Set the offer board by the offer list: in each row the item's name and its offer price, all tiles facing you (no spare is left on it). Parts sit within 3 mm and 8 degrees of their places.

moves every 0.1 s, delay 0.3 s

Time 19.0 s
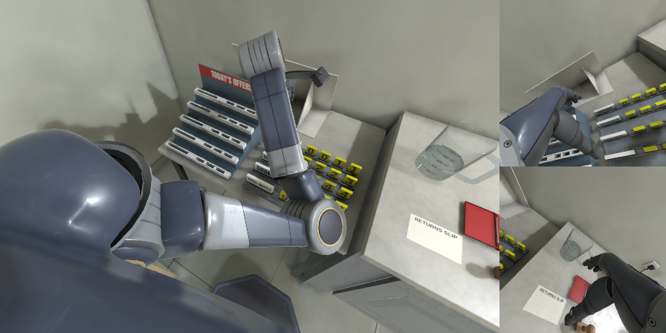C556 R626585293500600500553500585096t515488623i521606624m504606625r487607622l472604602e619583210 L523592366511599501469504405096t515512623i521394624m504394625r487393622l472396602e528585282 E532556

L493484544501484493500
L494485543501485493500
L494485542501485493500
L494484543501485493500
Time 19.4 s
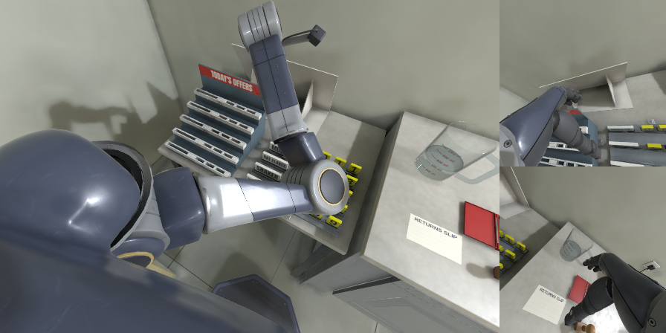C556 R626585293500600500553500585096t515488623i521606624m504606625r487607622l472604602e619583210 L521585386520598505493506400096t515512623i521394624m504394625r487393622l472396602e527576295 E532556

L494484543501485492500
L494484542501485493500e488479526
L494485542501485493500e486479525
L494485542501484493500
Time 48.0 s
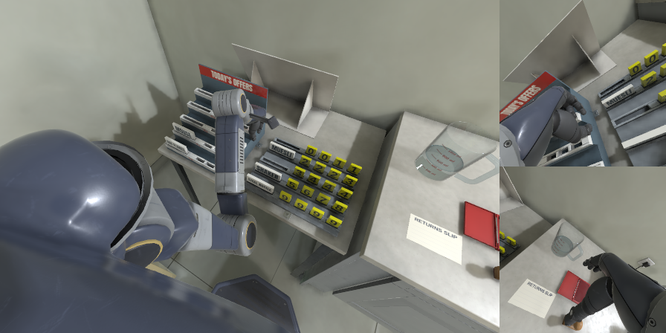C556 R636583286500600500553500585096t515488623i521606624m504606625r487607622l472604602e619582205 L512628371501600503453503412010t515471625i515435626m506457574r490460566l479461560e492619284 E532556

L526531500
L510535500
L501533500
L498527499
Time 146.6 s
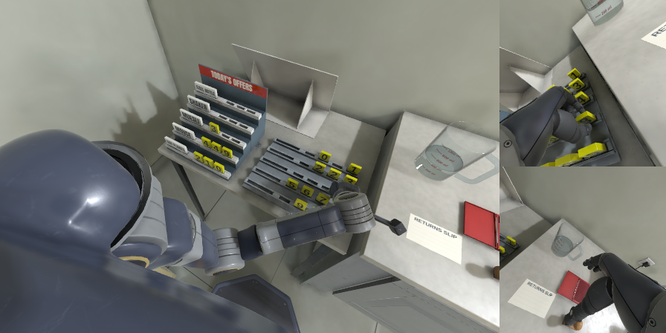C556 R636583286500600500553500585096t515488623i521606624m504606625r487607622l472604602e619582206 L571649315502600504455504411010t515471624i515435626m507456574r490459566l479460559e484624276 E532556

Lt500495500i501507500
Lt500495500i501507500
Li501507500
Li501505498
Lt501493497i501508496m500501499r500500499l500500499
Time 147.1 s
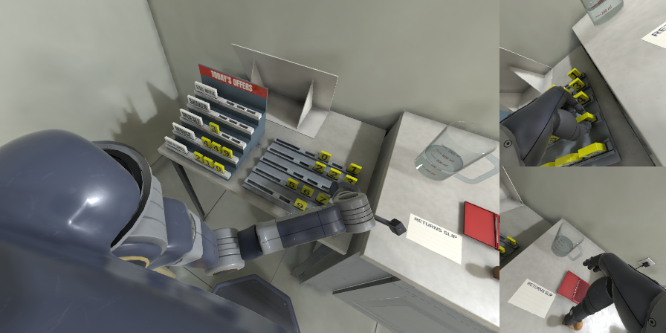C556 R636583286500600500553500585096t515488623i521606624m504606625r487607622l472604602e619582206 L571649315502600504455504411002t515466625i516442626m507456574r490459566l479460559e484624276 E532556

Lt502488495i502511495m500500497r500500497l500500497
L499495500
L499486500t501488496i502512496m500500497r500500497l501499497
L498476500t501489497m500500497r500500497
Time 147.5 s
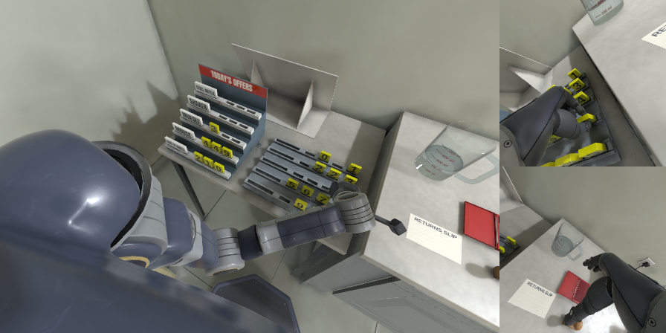C556 R636583286500600500553500585096t515488623i521606624m504606625r487607622l472604602e619582206 L571649315502600504455504411000t515465625i516444626m507456573r490459565l479460559e484624276 E532556

L497469501m500500497l501499498
L490466506m500500497r500500497l500500498
L479465514
L468472522m500500497r500499497l500500498
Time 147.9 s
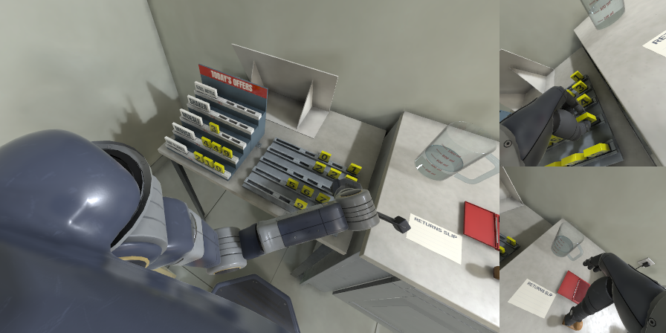C556 R636583286500600500553500585096t515488623i521606624m504606625r487607622l472604602e619582206 L571642315502600504455504411000t515465624i516444626m507456569r490459561l479460555e486623277 E532556

L460485528
L456494530m500500497r500499498l500499498
L455497530
L456498530
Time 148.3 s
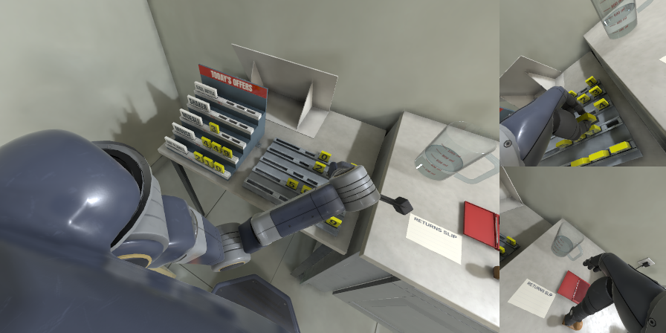C556 R636583286500600500553500585096t515488623i521606624m504606625r487607622l472604602e619582206 L561629322502600504455504411000t515465624i516445626m507456565r490459558l479459553e484624278 E532556

L456498530m500499499r500499499
L456497530
L456497531
L456497531
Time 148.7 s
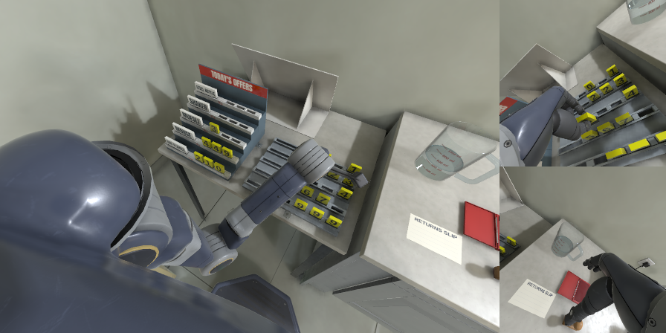C556 R636583286500600500553500585096t515488623i521606624m504606625r487607622l472604602e619582205 L542628335502600503455504411000t515465624i516445626m507456563r490458556l478459551e476626277 E532556

L456497530
L456497530
L456497530
L456497530e506497513
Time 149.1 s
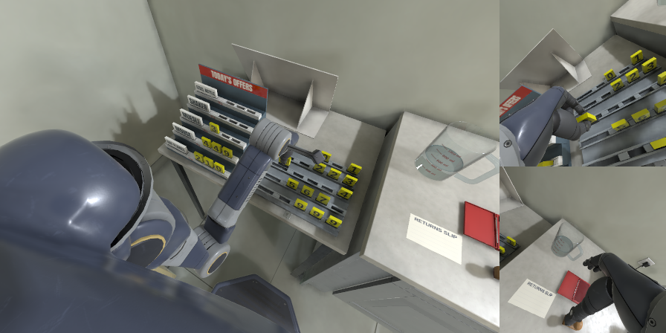C556 R636583286500600500553500585096t515488623i521606624m504606625r487607622l472604602e619583205 L524627349502600503455504411000t515465624i516445626m507455563r490458556l478458551e473626278 E532556

L456497530
L457497530
L456497530
L459498528
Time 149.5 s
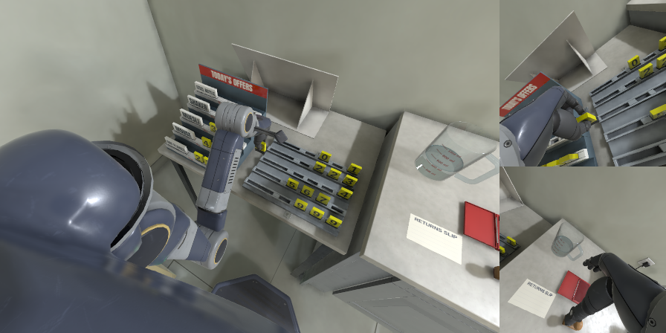C556 R636583286500600500553500585096t515488623i521606624m504606625r487607622l472604602e619582205 L505626362502600503455504411000t515465624i516445626m507455563r490458556l478458551e474625283 E532556

L464499524
L470501520
L477503515
L484505510
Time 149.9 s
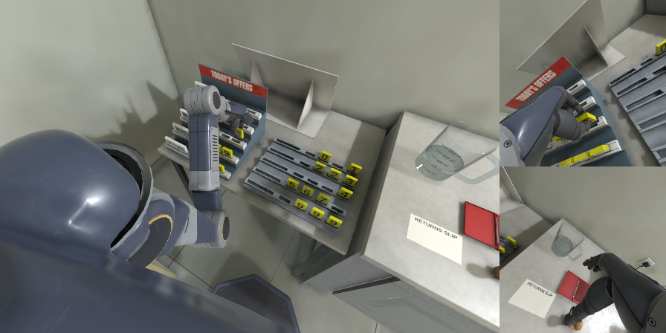C556 R636583286500600500553500585096t515488623i521606624m504606625r487607622l472604602e619582205 L487625375502600503455504411000t515465624i516445626m507455563r490458556l478458551e475622293 E532556

L491507505
L495506502
hold
hold
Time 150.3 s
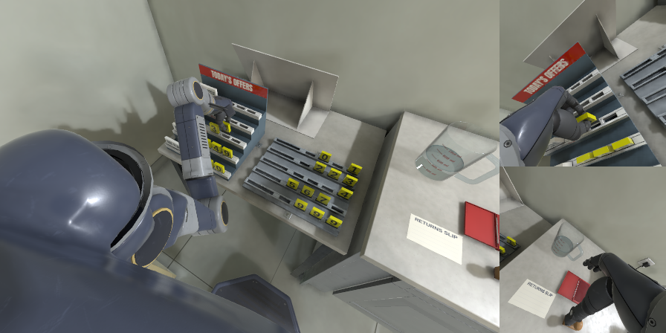C556 R636583286500600500553500585096t515488623i521606624m504606625r487607622l472604602e619582205 L479627381502600503455504411000t515465624i516445626m507455563r490458556l478458551e474621296 E532556

hold
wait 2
L500500499
hold
hold
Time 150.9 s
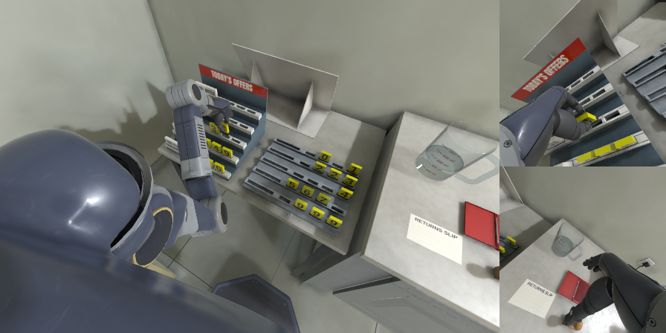C556 R636583286500600500553500585096t515488623i521606624m504606625r487607622l472604602e619582205 L478628382502600503455504411000t515465624i516445626m507455563r490458556l478458551e473621296 E532556

hold
L500503499499500501500
L501507500498499503500
L500509500498499502500
L499508499
L499508499
L499508499
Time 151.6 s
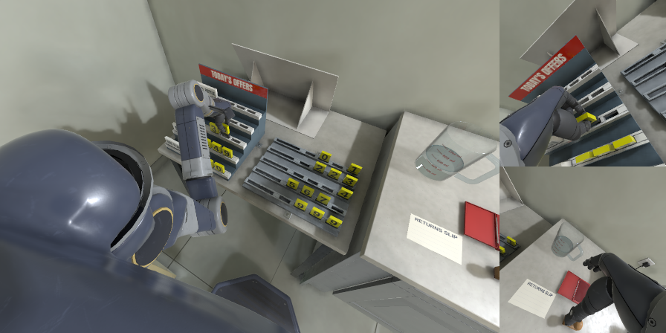C556 R636583286500600500553500585096t515488623i521606624m504606625r487607622l472604602e619582205 L479630382499600502455501411000t515465624i516445626m507455563r490458556l478458551e473621295 E532556

L499507499
L499505500
hold
hold
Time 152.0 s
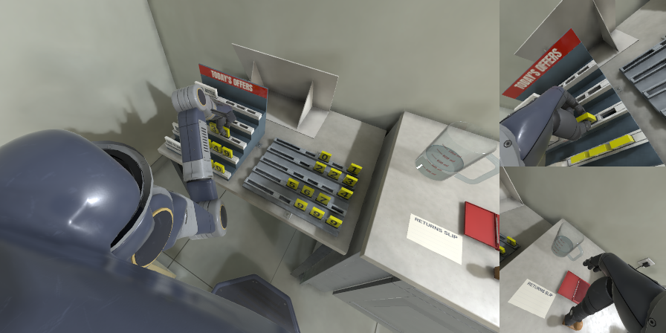C556 R636583286500600500553500585096t515488623i521606624m504606625r487607622l472604602e619582205 L478634381500600501455501410000t515464624i516445626m507455563r490458556l478458551e473622294 E532556

Lt502492498i501509497
L500499499t500497499i500503499
Lt500501500i500499500
L499497499t500502500i500498500
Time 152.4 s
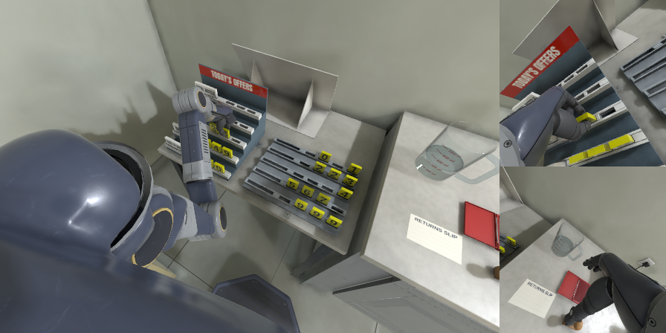C556 R636583286500600500553500585096t515488623i521606624m504606625r487607622l472604602e619582205 L478635382500600501455501410000t515465624i516445626m507455563r490458556l478458551e473622294 E532556

L499491499t500503500i500497500
L500483499t500504500i499496500
L503474499t500505500i499493500m500501505r500500503l500500503
L508469498t500503500m500501504r500501504l500501503
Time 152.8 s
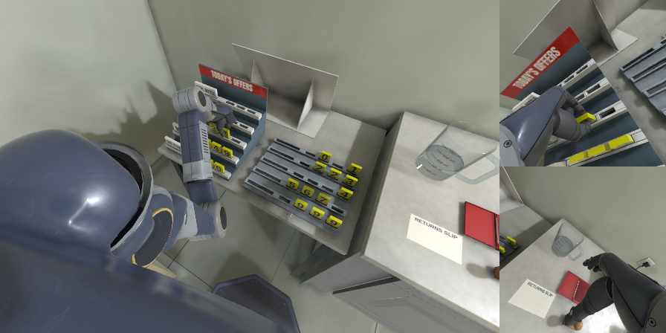C556 R636583286500600500553500585096t515488623i521606624m504606625r487607622l472604602e619582205 L479633381500600501455501410004t515467624i516442626m507455563r490458556l478458551e473622294 E532556

L523474495m499501507r500502507l501502506
L538484492m499500504l500501503
L547496491m500499504r500501504l500500503
L549504490m500500502l500500502
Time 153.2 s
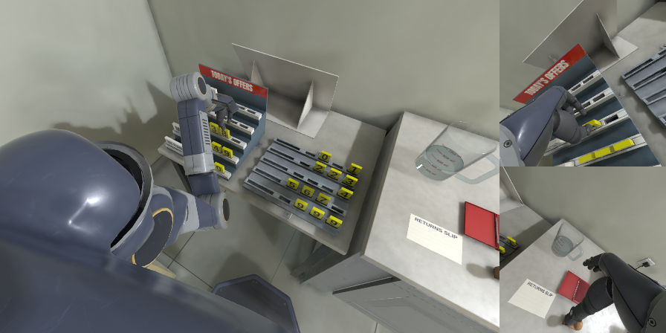C556 R636583286500600500553500585096t515488623i521606624m504606625r487607622l472604602e620582205 L484622380500600501456501410010t515471624i515436626m507456568r490459561l478460555e476619299 E532556

L549509490m500500502r500500502
L549509490501501499500m500500502
L549509490m500500502l500500501
L549509490
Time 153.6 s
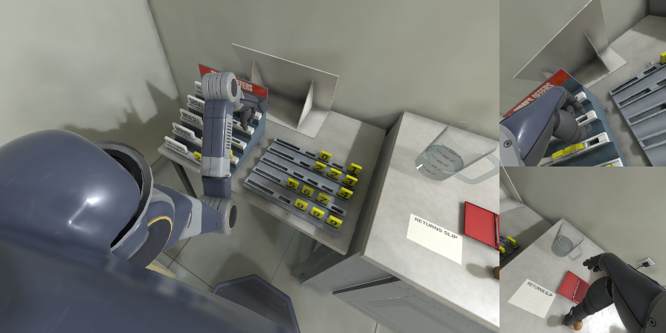C556 R636583286500600500553500585096t515488623i521606624m504606625r487607622l472604602e619582205 L505623377499600501456501410011t515472624i515435626m506456572r490460565l478460558e480620295 E532556

L549509490m500500501
L548509490l501501501
L548509491501500499500
L548509491
